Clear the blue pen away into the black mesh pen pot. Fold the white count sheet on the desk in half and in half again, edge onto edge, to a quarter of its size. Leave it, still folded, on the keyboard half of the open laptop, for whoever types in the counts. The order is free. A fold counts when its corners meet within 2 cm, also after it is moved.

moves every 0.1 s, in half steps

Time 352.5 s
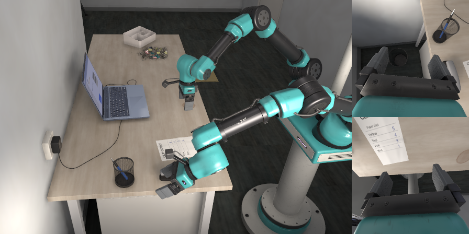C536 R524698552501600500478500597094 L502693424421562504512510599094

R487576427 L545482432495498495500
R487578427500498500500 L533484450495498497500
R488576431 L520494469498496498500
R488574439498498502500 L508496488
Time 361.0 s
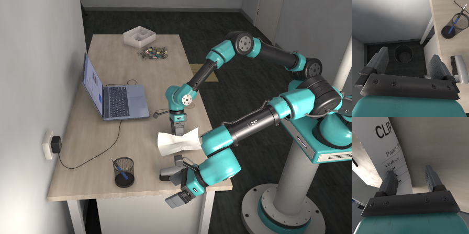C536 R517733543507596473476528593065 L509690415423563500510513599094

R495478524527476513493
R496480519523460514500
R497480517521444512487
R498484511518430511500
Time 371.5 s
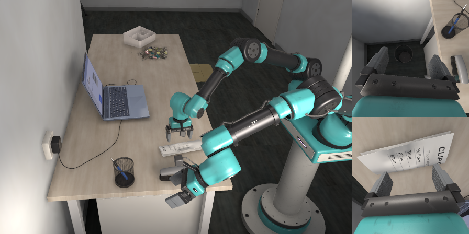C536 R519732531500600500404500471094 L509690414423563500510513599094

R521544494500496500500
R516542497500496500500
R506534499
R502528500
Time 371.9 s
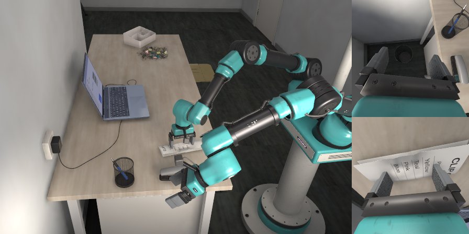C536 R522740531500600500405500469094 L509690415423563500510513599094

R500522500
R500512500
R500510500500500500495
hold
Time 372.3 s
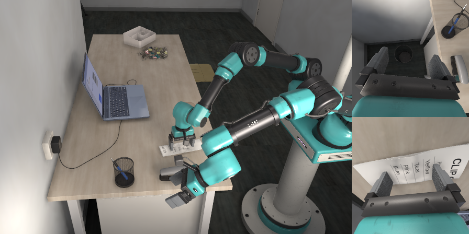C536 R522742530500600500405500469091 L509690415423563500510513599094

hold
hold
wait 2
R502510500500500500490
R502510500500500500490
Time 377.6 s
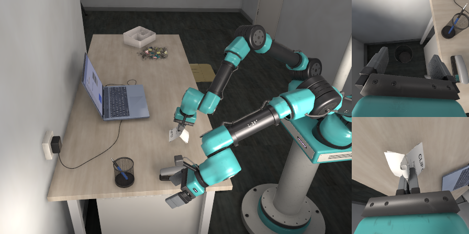C536 R519723541476595518403475507003 L509690414423563500510513599094

R491502536514544530500
R491502536512544530500
R491504536512544530500
R493504538514544530500
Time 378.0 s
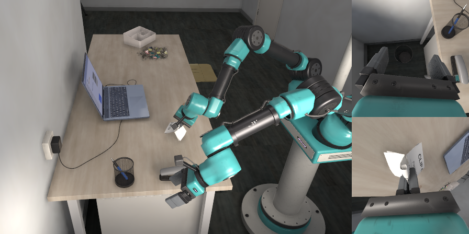C536 R518724549465586538418452533003 L509690414423563500510513599094

R493502538514544530500
R493502538514544530500
R495502538514544530500
R495502538514544530500
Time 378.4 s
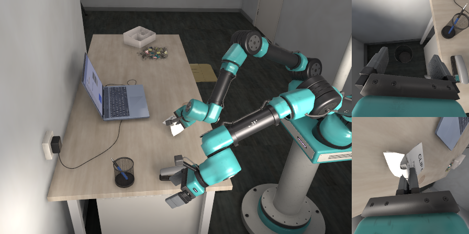C536 R516724558463572559446432550003 L509690415423563500510513599094

R497502537514544530500
R497504537514544528500
R499506533513540526500
R502514512510526518500
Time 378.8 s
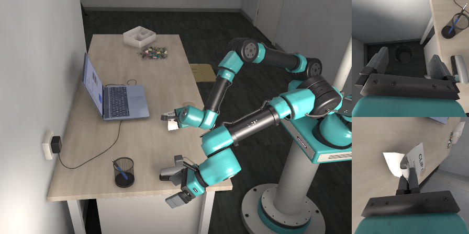C536 R516725565471559575477419554003 L509690415423563500510513599094

R509522486504512507500
R514520467498504500500
R514516458494500499500
R518520456487500495500
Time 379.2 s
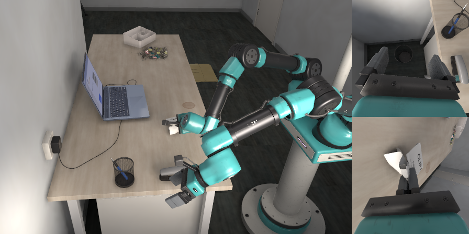C536 R519730557472560575479420557003 L509690415423563500510513599094

R516524458480500492500
R511522465478500492500
R509518474478498492500
R505510485
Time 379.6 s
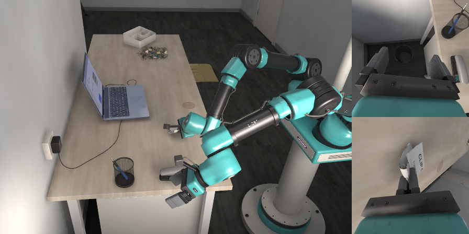C536 R521734551476573564475431568003 L509690415423563500510513599094

R501504496496500499500
hold
hold
hold
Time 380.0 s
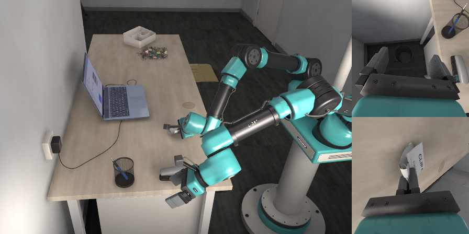C536 R521734550476573564475432569003 L509690414423563500510513599094

R502504498493500497500
R503510493485500495500
R504516489478500492500
R503520487474500491500
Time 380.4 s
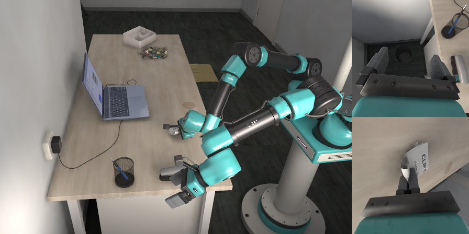C536 R522737549480581554472442576003 L509690414423563500510513599094

R503522487471500489500
R504522489471500489500
R503520493476500491500
R501514496482500493500
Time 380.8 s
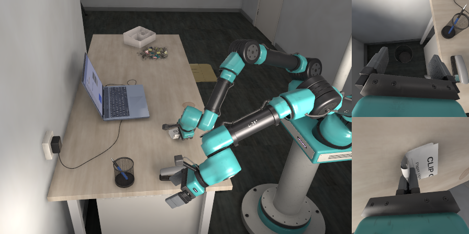C536 R523741547486592538469460586003 L509690414423563500510513599094

R502508498491500496500
R500504500496500499500
R500496502496500499500
R499484504495500497500
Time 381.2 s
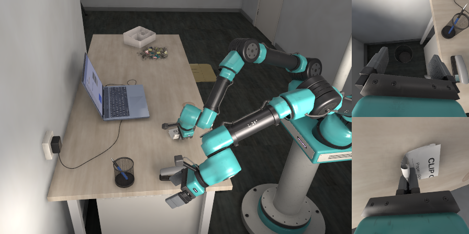C536 R523741547488593534468464588003 L509690414423563500510513599094

R496468509491500496500
R495460515485500495500
R492454522480500494500
R489452527478500492500
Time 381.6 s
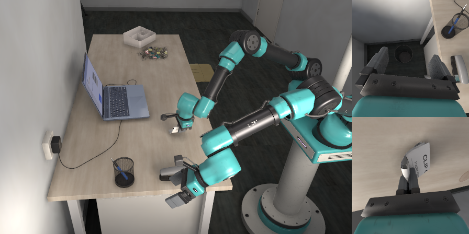C536 R521732551492597522467476591002 L509690414423563500510513599094

R488454533476500491500
R487460537478500490500
R486464542480500492500
R484468542482500493500
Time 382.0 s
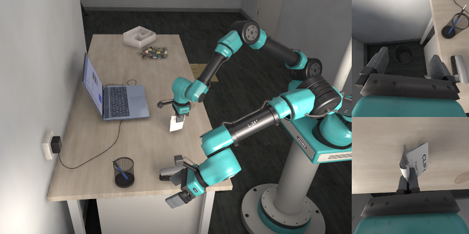C536 R519723559498600506466494594002 L509690415423563500510513599094

R488476531487500495500
R492486520491500496500
R496494509
hold
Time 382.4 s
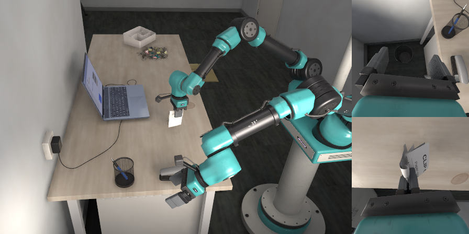C536 R517720563500600500466500594002 L509690414423563500510513599094

hold
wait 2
R492500510502500502500
R480500520505502503500
R461500539509504506500
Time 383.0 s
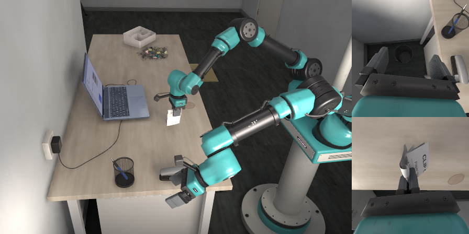C536 R514720566498600503466497594002 L509690414423563500510513599094

R446498554516506509500
R434498566518508511500
R425496572521508512500
R422496577523508512500
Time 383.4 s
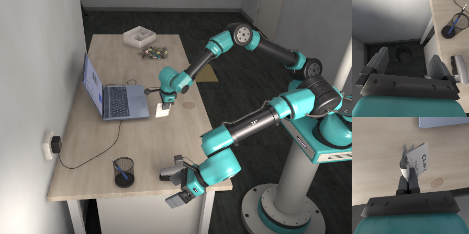C536 R499720581491598518472481594002 L509690414423563500510513599094

R423496575521508512500
R422496577521510512500
R424496577523510512500
R424496577523508512500
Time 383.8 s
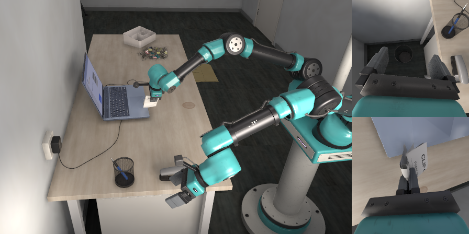C536 R482719598485593534481464591002 L509690415423563500510513599094

R425498572523506514500
R436506558519506513500
R452518536516506509500
R477528507
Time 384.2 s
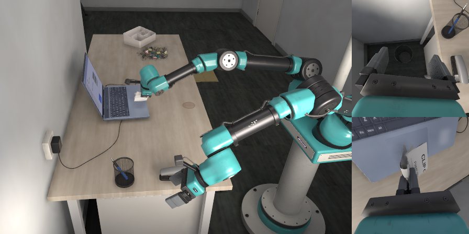C536 R470721608481587546488451587002 L509690414423563500510513599094

R496536478504500501500
R503530465
R504528460502500502500
R505526464
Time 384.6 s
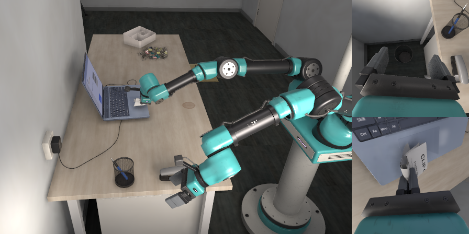C536 R470728601480586547488450586002 L509690414423563500510513599094

R504528471
R503524477
R502518481
R502510489
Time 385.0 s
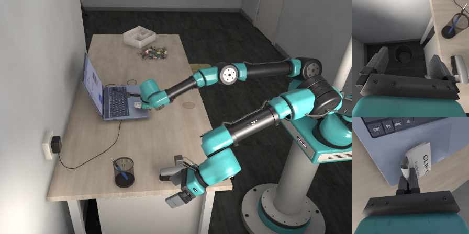C536 R471732596480586548489450586002 L509690414423563500510513599094

hold
hold
hold
R499500494498500498513
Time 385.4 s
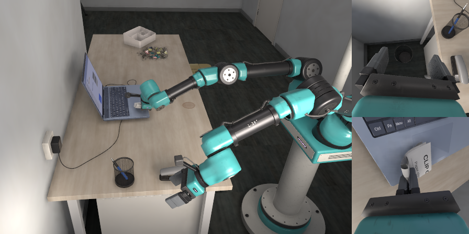C536 R471732596480586547488450586002 L509690414423563500510513599094

R502498487496500499528
R502498481492500500500
R501492484487500498534
R504498481485500497500
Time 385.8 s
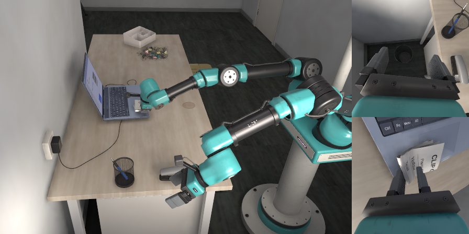C536 R471732592481589541488457589034 L509690414423563500510513599094

R504494481483500497527
R502492481481500498500
R502490479481500498513
R502484479483500497500
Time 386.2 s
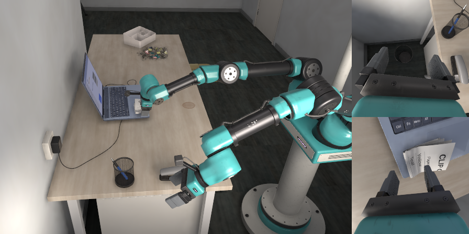C536 R472730588483594529487469594060 L509690414423563500510513599094

R504482479485498499500
R504480479490498500500
R502472481494500501500
R502476481
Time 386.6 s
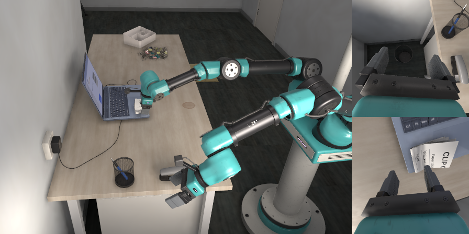C536 R473725583482596522487476596060 L509690415423563500510513599094

R503472485498500502500
R502480489
R501482494500500500500
hold
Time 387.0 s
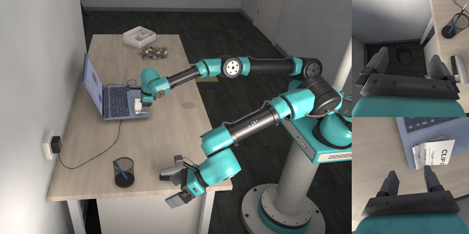C536 R473721581482596522487476596060 L509690415423563500510513599094

hold
R500500500
hold
R500500500
R496502509496500501500
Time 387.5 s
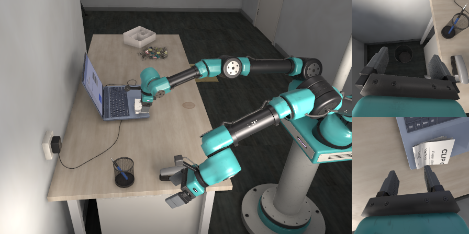C536 R473721581482596521487476596060 L509690414423563500510513599094

R492504522492500502495
R488506539489498504500
R483510548485498505495
R483512548482500504500
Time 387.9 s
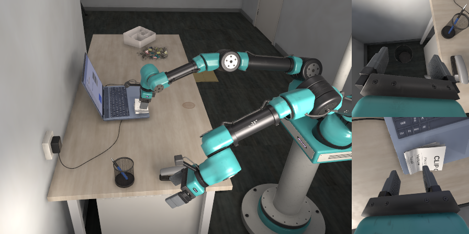C536 R470722590479597512487485598054 L509690414423563500510513599094

R486520542484500501500
R490528533486500501500
R495538524487500498500
R497538515489498498500
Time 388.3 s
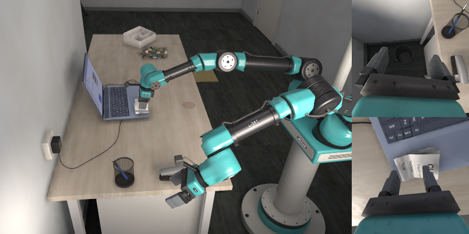C536 R468729596480598502486495599054 L509690414423563500510513599094

R498536511491500498500
R499530504493500497500
R500530502
R500526502
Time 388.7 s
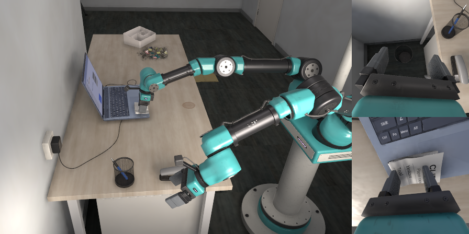C536 R468736598481598498486500599054 L509690415423563500510513599094

R500520500
R500512500500500500497
R500508500500500500496
R500508502500500500490
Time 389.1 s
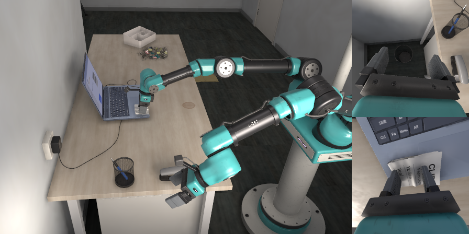C536 R468737597481598497486500599046 L509690414423563500510513599094

hold
R500508500
hold
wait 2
R500500500
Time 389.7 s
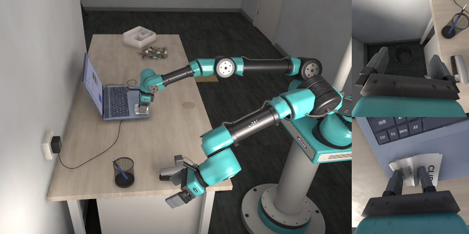C536 R468737598481598497486500599042 L509690415423563500510513599094

R500492500500500500507
R500484500504500501500
R500476498508500500509
R499470496509500502500
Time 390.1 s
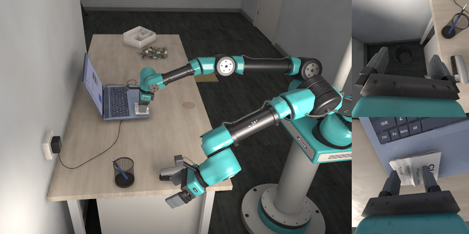C536 R468734598481598500486497599056 L509690414423563500510513599094

R501468494509500502500
R502462487509500502500
R502464479509500502500
R504474479507500503500
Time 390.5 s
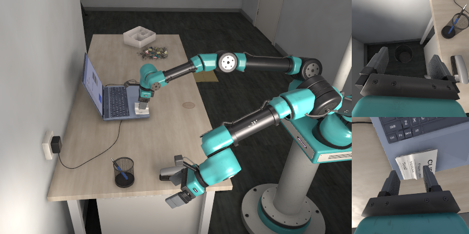C536 R468726595479598507486490599056 L509690414423563500510513599094

R504484479506500501504
R505486473506500501500
R505486464509500502500
R505484462509500502500 L500500500
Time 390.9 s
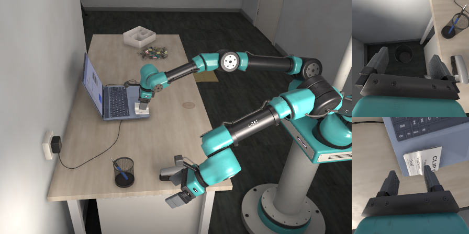C536 R469723589478597512486485598060 L509690414423563500510513599094

R504484460509500502500
R504486471506500501500
R504490479504500501500
R502496487
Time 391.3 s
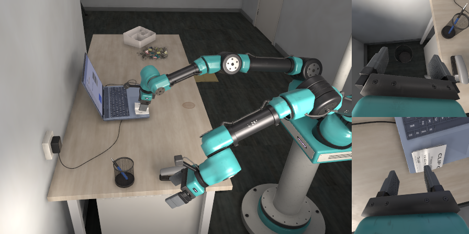C536 R470720582476596517486480597060 L509690415423563500510513599094

R500500498502500500500
R500502502
hold
hold
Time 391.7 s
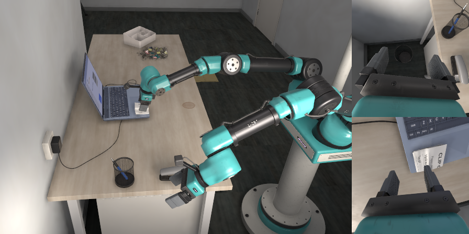C536 R470720582477596517486479597060 L509690415423563500510513599094

R510494500498500498504
R523486502495500495513
R541472502492500489500
R562464502491498484510
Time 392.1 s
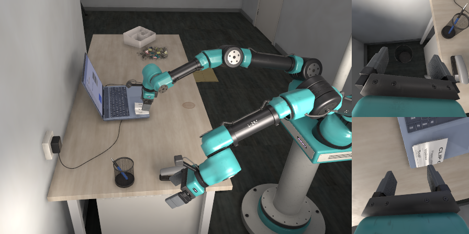C536 R475717582481597514486483597073 L509690415423563500510513599094

R572454504488498482500
R574456503486498482509
R572456504486500482500
R568460503488500482504
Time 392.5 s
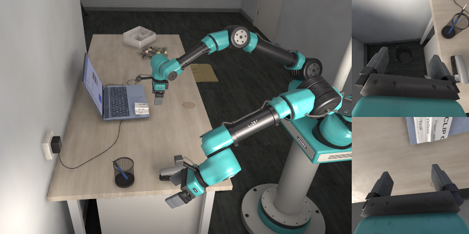C536 R491707583493600505483494598090 L509690414423563500510513599094

R551470500491498487500
R533480500494498491500
R515490501
hold
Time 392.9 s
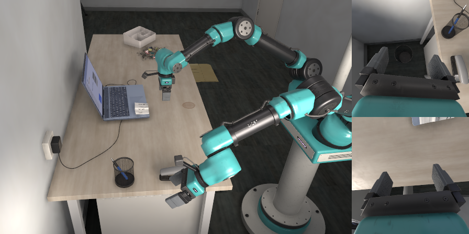C536 R499702583500600500482500598094 L509690415423563500510513599094

hold
hold
hold
hold
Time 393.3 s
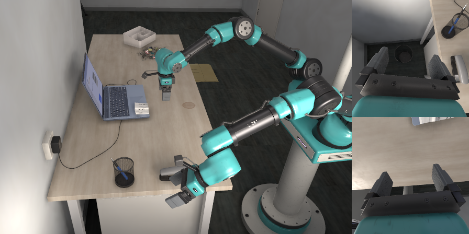C536 R499702583500600500482500598094 L509690415423563500510513599094

hold
hold
hold
hold
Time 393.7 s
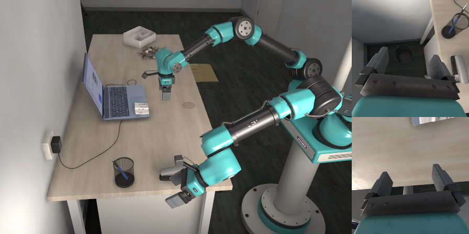C536 R499702583500600500482500598094 L509690415423563500510513599094

done
